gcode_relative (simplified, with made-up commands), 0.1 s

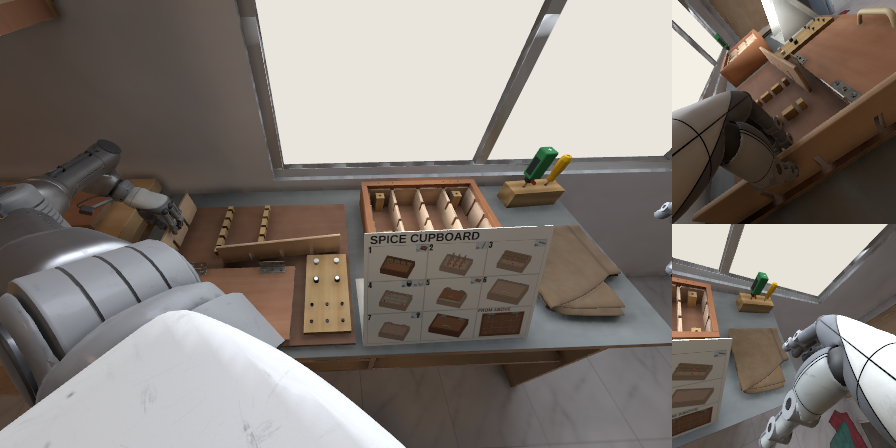R 604 -153 407, 0 0 -100, 100 0 0, 104, tips 9 -10 133, 25 112 135, 7 113 135, -11 113 131. L 185 792 77, 7 -8 -99, -65 76 -11, 6, tips 16 -36 135, 26 -59 136, 7 -59 136, -11 -44 71. Base. Head 41 48. Camera 113 54 700, 50 44 -75, 65 -76 0

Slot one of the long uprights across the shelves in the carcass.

T2 G91 G1 X0.0 Y0.0 Z0.0 A0.0 B0.0 C0.0 S0.0
T2 M100 (thumb) 1.9 -21.4 -7.8
T2 M100 (index) -1.9 9.5 -4.0
T2 M100 (middle) -0.9 5.5 -4.6
